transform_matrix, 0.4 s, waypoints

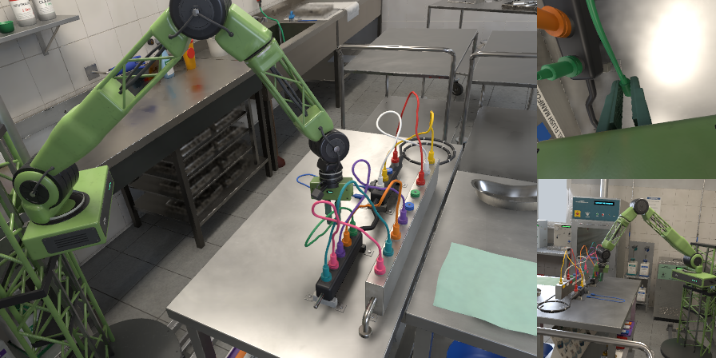R 834 -286 58, -4 -19 -98, -83 55 -7, 14. Base. Camera 510 -1183 829, 14 84 -53, 96 -24 -12
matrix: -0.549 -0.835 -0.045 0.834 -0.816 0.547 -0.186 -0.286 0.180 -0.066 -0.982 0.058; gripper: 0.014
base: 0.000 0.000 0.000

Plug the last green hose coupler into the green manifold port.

matrix: -0.211 -0.967 0.145 0.867 -0.911 0.141 -0.387 -0.273 0.353 -0.214 -0.911 0.120; gripper: 0.000
